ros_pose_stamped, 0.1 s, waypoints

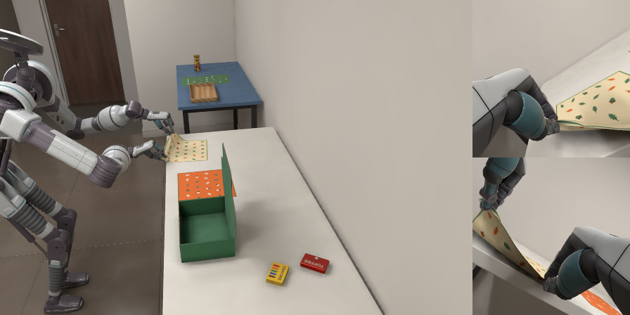R 682 109 24, 75 -1 -66, 66 -1 75, 0, tips 21 46 154, 26 63 155, 9 53 89. L 735 305 90, 45 -1 -90, -90 1 -45, 0, tips 22 -47 154, 26 -65 155, 9 -56 78. Base. Camera 795 -1890 1041, 13 87 -47, 99 -16 -3
right_pose: {position: {x: 0.6817, y: 0.1089, z: 0.0239}, orientation: {x: 0.650, y: 0.639, z: 0.289, w: 0.293}}
right_gripper: {position: 0.0000}
right_thumb: {thumb_x: 0.0211, thumb_y: 0.0457, thumb_z: 0.1539}
right_index: {index_x: 0.0262, index_y: 0.0625, index_z: 0.1546}
right_middle: {middle_x: 0.0089, middle_y: 0.0534, middle_z: 0.0887}
left_pose: {position: {x: 0.7347, y: 0.3047, z: 0.0896}, orientation: {x: -0.685, y: 0.691, z: -0.166, w: 0.158}}
left_gripper: {position: 0.0000}
left_thumb: {thumb_x: 0.0218, thumb_y: -0.0468, thumb_z: 0.1542}
left_index: {index_x: 0.0261, index_y: -0.0651, index_z: 0.1553}
left_middle: {middle_x: 0.0086, middle_y: -0.0555, middle_z: 0.0783}
base: {forward: 0.0000, left: 0.0000, turn_left: 0.000}

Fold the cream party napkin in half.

right_pose: {position: {x: 0.6981, y: 0.1021, z: 0.0532}, orientation: {x: 0.668, y: 0.657, z: 0.244, w: 0.249}}
right_thumb: {thumb_x: 0.0229, thumb_y: 0.0608, thumb_z: 0.1490}
right_index: {index_x: 0.0270, index_y: 0.0509, index_z: 0.1504}
right_middle: {middle_x: 0.0089, middle_y: 0.0534, middle_z: 0.0855}
left_pose: {position: {x: 0.7342, y: 0.3046, z: 0.0897}, orientation: {x: -0.684, y: 0.692, z: -0.167, w: 0.159}}
left_gripper: {position: 0.0001}
left_thumb: {thumb_x: 0.0230, thumb_y: -0.0627, thumb_z: 0.1493}
left_index: {index_x: 0.0280, index_y: -0.0494, index_z: 0.1495}
left_middle: {middle_x: 0.0086, middle_y: -0.0556, middle_z: 0.0781}
base: {forward: 0.0000, left: 0.0002, turn_left: 0.000}
